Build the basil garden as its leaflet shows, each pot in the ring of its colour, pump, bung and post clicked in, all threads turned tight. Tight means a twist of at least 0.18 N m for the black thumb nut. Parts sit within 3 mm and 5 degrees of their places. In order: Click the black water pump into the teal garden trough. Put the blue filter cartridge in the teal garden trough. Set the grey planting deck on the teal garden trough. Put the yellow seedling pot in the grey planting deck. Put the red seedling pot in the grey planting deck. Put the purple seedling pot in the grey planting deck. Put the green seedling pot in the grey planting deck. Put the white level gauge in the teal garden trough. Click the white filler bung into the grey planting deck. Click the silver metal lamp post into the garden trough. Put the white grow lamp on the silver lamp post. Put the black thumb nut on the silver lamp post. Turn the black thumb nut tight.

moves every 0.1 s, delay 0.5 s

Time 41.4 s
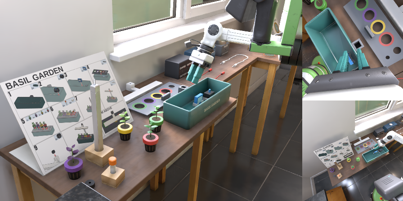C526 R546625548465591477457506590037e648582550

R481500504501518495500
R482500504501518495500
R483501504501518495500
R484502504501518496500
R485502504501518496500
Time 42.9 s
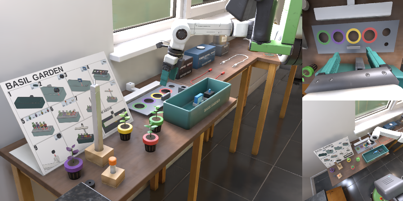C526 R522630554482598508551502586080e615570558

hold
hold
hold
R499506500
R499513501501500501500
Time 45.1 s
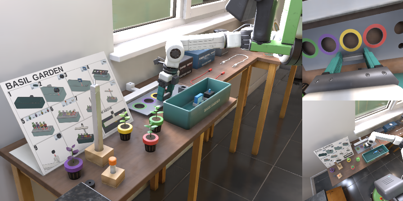C526 R520649556486598511560500580060e609579557

R500489500
R500477500
R501466500
R502461499
R503453498
R506450496500501500500
R514452491
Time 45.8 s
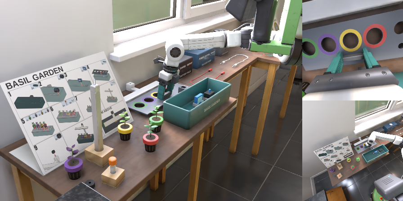C526 R520646556486598511560500580059e609578557

R523458486500501500500
R533470480500501500500
R540483476500501500500e536495498
R544493473500501500500e537500496
R545500472e537500494
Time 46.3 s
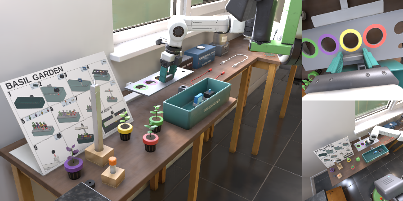C526 R522624555486598511561500580059e611566558

R545504472499501500500
R543506474499501500500
R537513478
R528518483
R516520489500501500500
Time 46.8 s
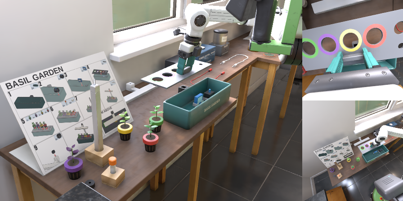C526 R543613541486598512562500578059e631559557

R507519495
R502512498
hold
hold
hold
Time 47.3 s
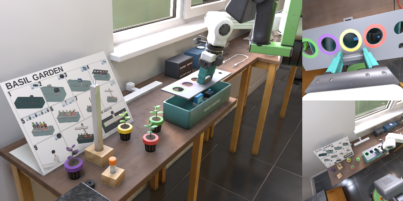C526 R560620531486598511563500578059e646563553

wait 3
R501504500
R501510500
R501511500
R500508500
R500507500
R500506500
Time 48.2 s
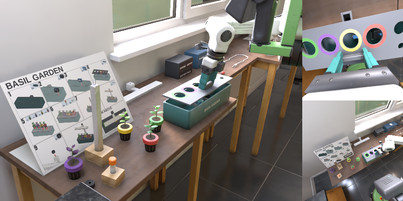C526 R561624531486598511563500577059e646565553

R500503500
hold
R500500500
hold
hold
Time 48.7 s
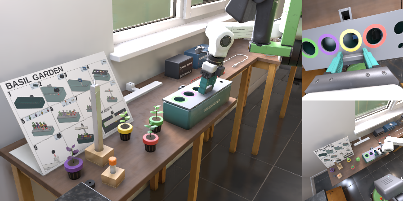C526 R561629531486598511563500577059e647568553

hold
R500501500500500500517
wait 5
R500498500
R501487499
R499476498500499500500
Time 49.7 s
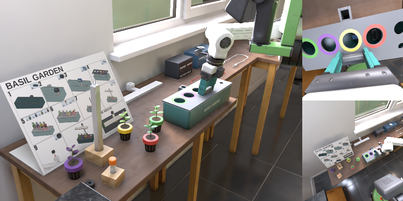C526 R561630531486598511563500577069e647568553

R490474491501497501500
R477479482501495502500
R465487473501494504500
R457494467501493504496
R454498465502492504500
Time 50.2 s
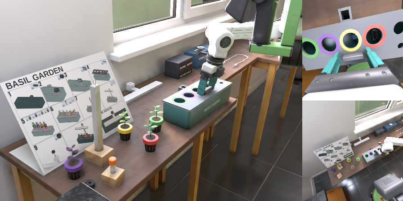C526 R561627531486598511563500577076e646565553

R453499464502491505500
R453499465502490506500
R453499465502490506500
R453499464503490506500e440504492
R453499464503490506500
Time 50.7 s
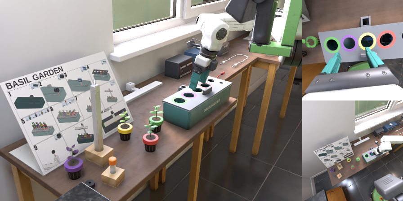C526 R545619519480597512555501584076e622562558

R453500464502489506500
R453500465502489506500
R453501465503489507500
R454503465503489507500
R458510469502491505500
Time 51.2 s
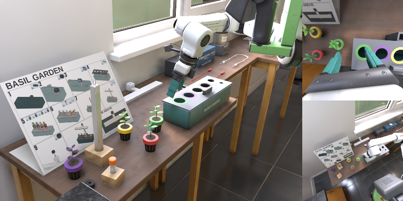C526 R523619502470595511541502591072e595562556

R463517475501494504500
R474521485501496502500
R484521495
R493513501500500501500
R498505501
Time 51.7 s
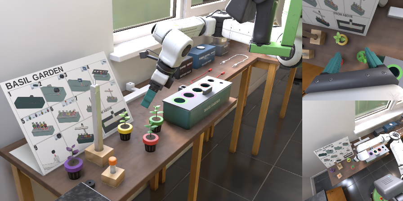C526 R498619483458590509522501598072e569564546

hold
hold
hold
hold
R497506501
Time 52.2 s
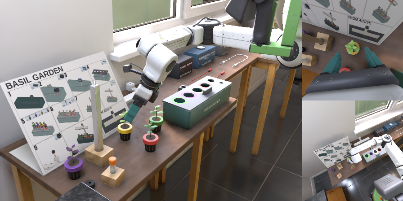C526 R485629475454589507516500599072e559570539

R493513502
R491517502
R491517501
R492517501
R492516502
R493515501
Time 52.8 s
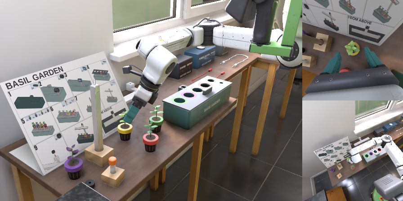C526 R484631476454589507516500599072e559571539

R493513501
R496507501
hold
R500500500
R500500500500500500469
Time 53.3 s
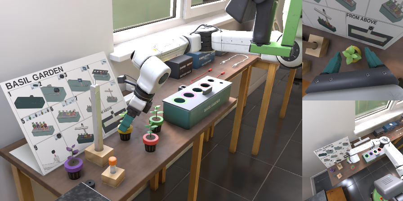C526 R480640477454589507516500599072e557577537

hold
hold
hold
hold
hold
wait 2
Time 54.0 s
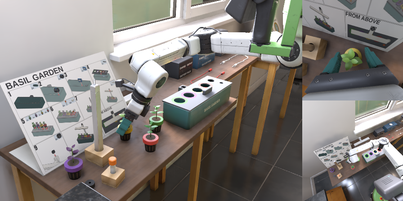C526 R478642477454589507516500599072e557578536

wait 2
R500488500
R501475500500501500500
R502464502500502500500
R505458504500504500500
R508451507500506500500
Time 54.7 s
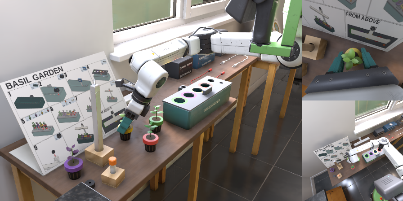C526 R478642477454589507516500599052e557578536

R513450511500507500500
R522458519500507500500
R532469527500507500500
R539479533500508499500
R542487536500510499500
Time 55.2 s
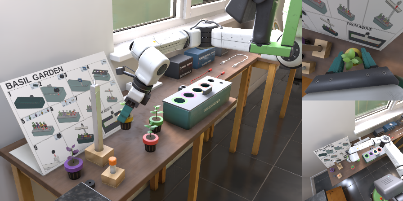C526 R480626478454589509520500598052e557567538

R543493536500509499500
R543497536500508500500
R544499536500508500500
R544500537500508500500
R543500537500508499500
